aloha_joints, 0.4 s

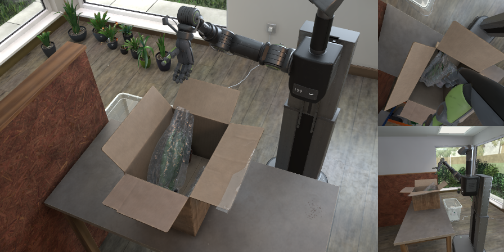R joints 138 84 89 84 93 102 13, 450 -439 541, 94 -9 -33, -30 21 -93, 83, tips 16 -2 113, 25 100 110, 7 102 114, -11 102 110, -29 98 91. Torso joints 835. Camera 1331 259 1416, -56 -40 -73, -52 85 -7
[2.410, 1.468, 1.550, 1.473, 1.628, 1.782, 0.235, 1.00, 0.016, -0.002, 0.113, 0.025, 0.100, 0.110, 0.007, 0.102, 0.114, -0.011, 0.102, 0.110, -0.029, 0.098, 0.091, 0.835]

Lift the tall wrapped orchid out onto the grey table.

[2.336, 1.533, 1.475, 1.406, 1.933, 1.714, 0.842, 1.00, 0.016, -0.002, 0.113, 0.025, 0.100, 0.110, 0.007, 0.102, 0.114, -0.011, 0.102, 0.110, -0.029, 0.098, 0.091, 0.835]
